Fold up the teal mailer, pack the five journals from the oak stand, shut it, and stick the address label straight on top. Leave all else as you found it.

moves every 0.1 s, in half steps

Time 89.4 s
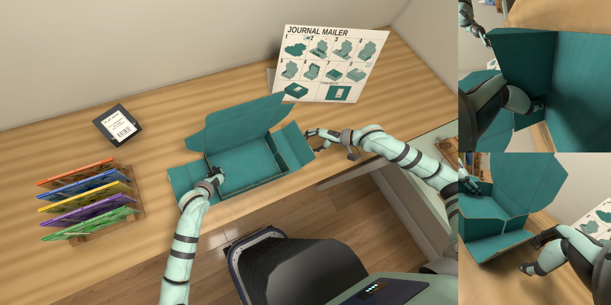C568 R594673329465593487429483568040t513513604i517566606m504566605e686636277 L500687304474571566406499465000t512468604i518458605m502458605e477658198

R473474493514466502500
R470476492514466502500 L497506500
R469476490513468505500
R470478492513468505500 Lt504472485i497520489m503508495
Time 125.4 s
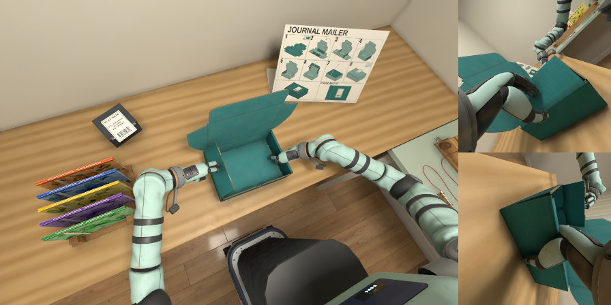C568 R564688322479588542408496462003t512528604i518544605m505545605e659653283 L499664297541589519421545459040t513487604i519435606m503435605e468643208

L541540523508528497500
L530550515505518507500
L519556509503506518500i499496500
L510552503505500528500
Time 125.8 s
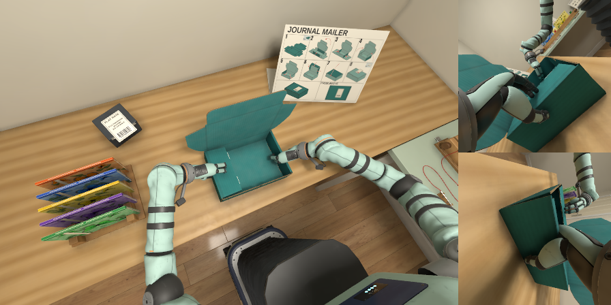C568 R564688322480588542407496463003t512528604i518544605m505544605e659652283 L504676299536592518413540470041t513487604i518433605m503434605e474646216

L503540498509496533500i499500500
L497530495514496534500i500502500m500500501
L494526495516496533500i500503500
L502524499507494534500
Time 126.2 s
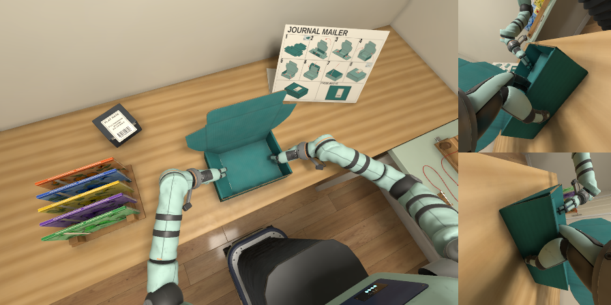C568 R564688322480588542407496463003t512528604i518544605m505544605e659652283 L503683299512595528407520470042t513487604i517432605m503433606e473649211

L513522505497492534500i500504500m501502500
L515518507495492528500
L512512506496494522500i500504500
L508506504498496514500
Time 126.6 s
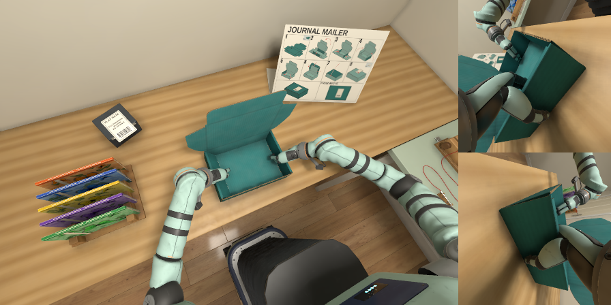C568 R564688322480588542407496463003t512528604i518544605m505544605e659653283 L505686300492596525406501465040t513487604i517434605m504435605e473648212

hold
Li501503500
Lm499500500
Li500502500m499503500
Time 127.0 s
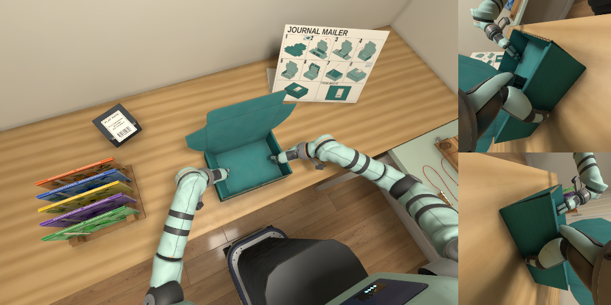C568 R564688322480588542407496463003t512528604i518544605m505544605e659652283 L505686300491596525406500465039t513487604i518435606m504435605e473648213

L502500499496500501500i500501500m500505500
L500500497491500501500i499500500m500505500
L499500498491498504500t500495499i500504499m500502499
L499500498495498506500t500492499i500506499
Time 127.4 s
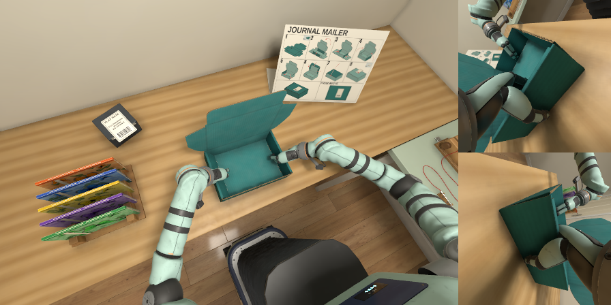C568 R564688322480588542407496463003t512528604i518544605m505544605e659652283 L504687299489597520407497464035t513485604i518436605m503437605e473647214

L499500498497498507500m500502499
L500500500497498507500i500505500m500503500
L500500500i500505499m500504499
L500498500498500504500t500497500i500505499
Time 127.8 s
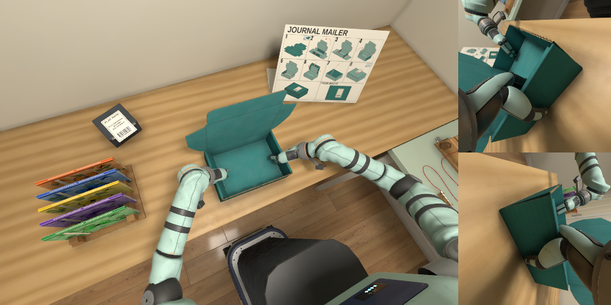C568 R564688322480588542407496463003t512528604i518544605m505544605e659652283 L504687299485597518407493463029t513481604i518439605m503439605e473646215

L500498500499498506500i500505499m500504499
L500500500499498506500t500497500
hold
L500500500498500504500
